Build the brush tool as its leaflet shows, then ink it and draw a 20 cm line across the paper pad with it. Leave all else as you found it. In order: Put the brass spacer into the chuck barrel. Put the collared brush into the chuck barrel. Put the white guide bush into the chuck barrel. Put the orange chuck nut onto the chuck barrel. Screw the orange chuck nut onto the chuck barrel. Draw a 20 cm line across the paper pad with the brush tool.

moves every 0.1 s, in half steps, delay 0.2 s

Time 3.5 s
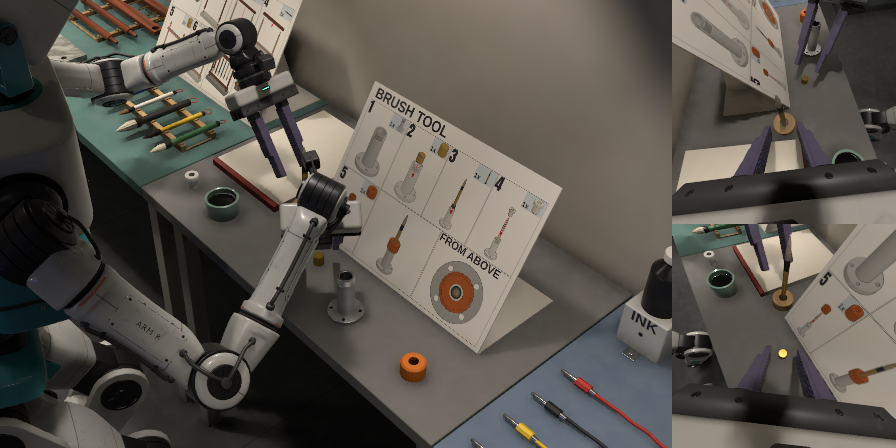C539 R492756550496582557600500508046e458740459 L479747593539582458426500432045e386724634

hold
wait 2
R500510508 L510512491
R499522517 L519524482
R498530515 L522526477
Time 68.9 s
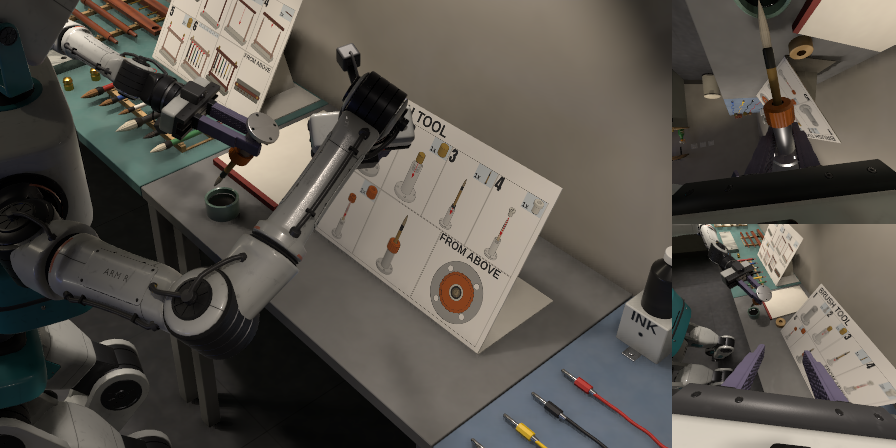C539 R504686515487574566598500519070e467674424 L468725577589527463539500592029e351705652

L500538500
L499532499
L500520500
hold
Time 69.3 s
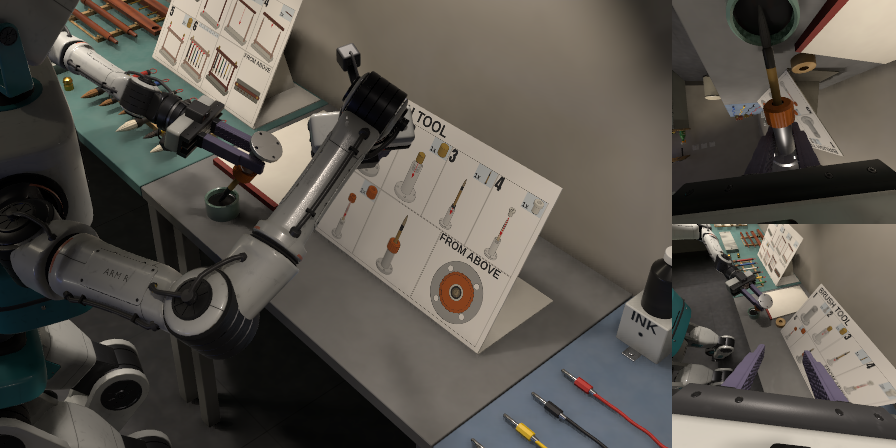C539 R504686515487574566598500519070e467674424 L469734577589527463539500592029e351711650

hold
hold
hold
L499480501
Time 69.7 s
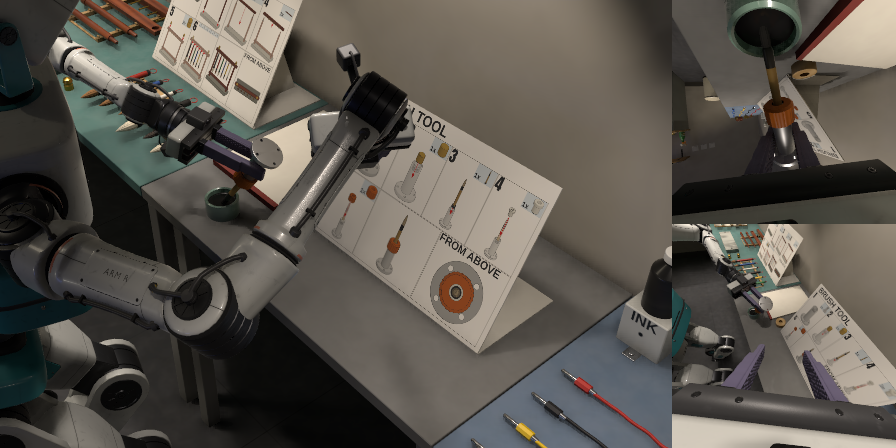C539 R504686515487574566598500519070e467674424 L469735577589527463539500592029e351711650

L499460501
L500452500
L503450503501500499500
L511458520506492495500e508478503
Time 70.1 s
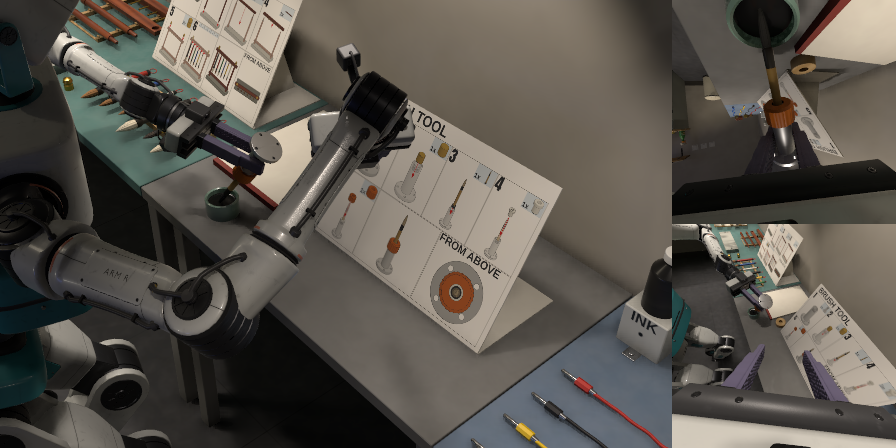C539 R504686515487574566598500519070e467674424 L469730577589527463538500592029e351707651

L521470540512480489500
L530484559518470484500
L538492574521462481500
L539492581522458480500
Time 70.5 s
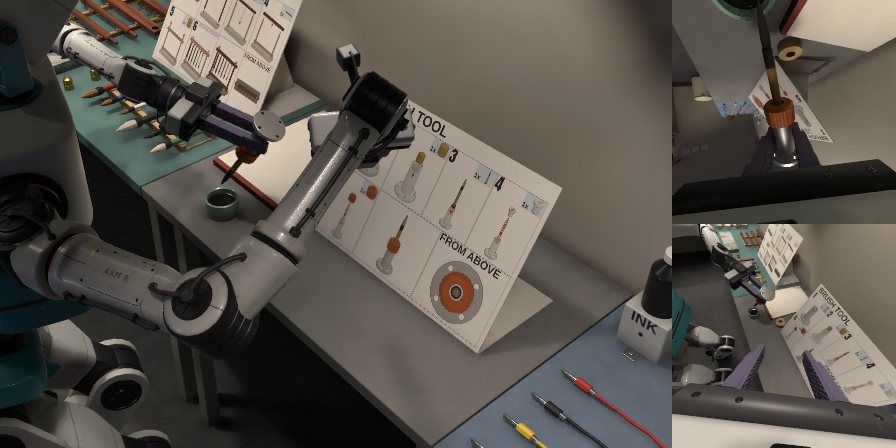C539 R504686515487574566598500519070e467674424 L472722584593525474529492595029e353707651

L536496578524460478500
L530510565519466482500
L522524548513474488500
L510532526507486493500e506528486
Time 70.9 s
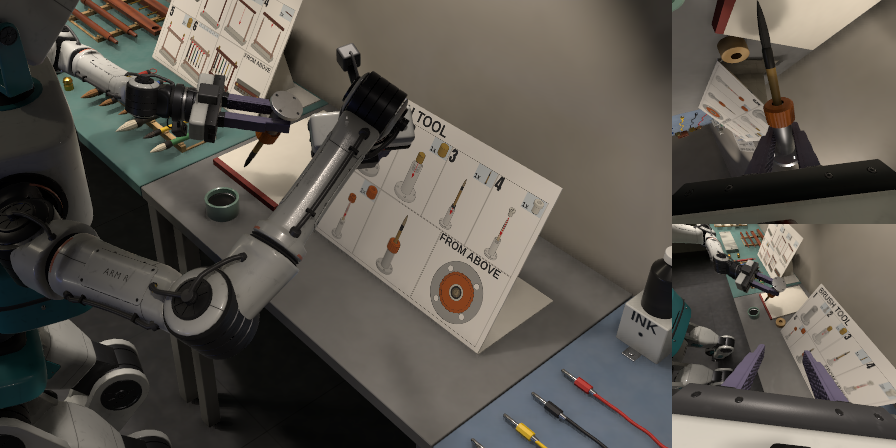C539 R504686515487574566598500519070e467674424 L480722601599512506497473596029e358718647

L501534507e499514493
L500520500
hold
hold
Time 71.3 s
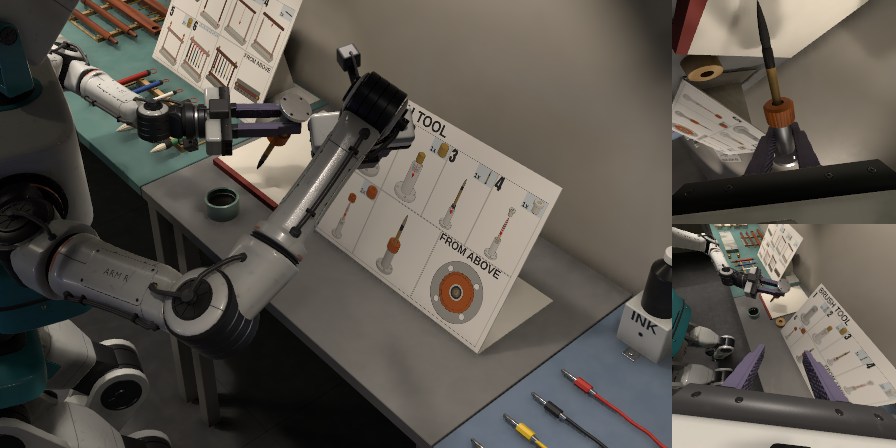C539 R504686515487574566598500519070e467674424 L482728606599507515487469594029e359723645

hold
hold
L500508500
L501514501
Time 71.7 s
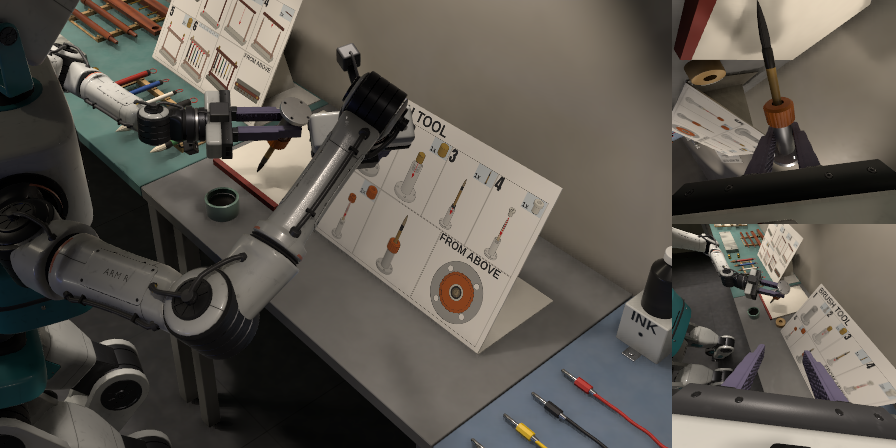C539 R504686515487574566598500519070e467674424 L482729605599507515488470594029e359722645

L507514507
L514510512
L521506516
L525500521
